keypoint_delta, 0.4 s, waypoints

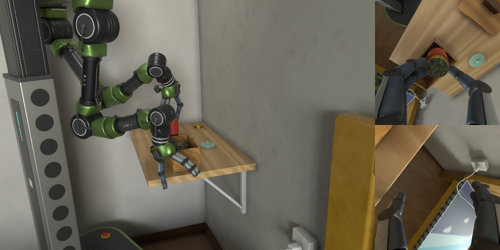R -53 493 1035, 46 86 -21, 78 -50 -37, 126, tips 0 -75 146, 12 74 147, -12 74 147. L -80 332 1292, 0 100 1, 63 0 77, 40, tips 0 29 145, 12 -29 146, -12 -27 146. Base. Camera 515, -1 27 96, 100 5 0

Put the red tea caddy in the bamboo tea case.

R500500500500500500500500500i500500500m500500500 L538500414493500486511500509t500492498i500507498m500507498 B500500500
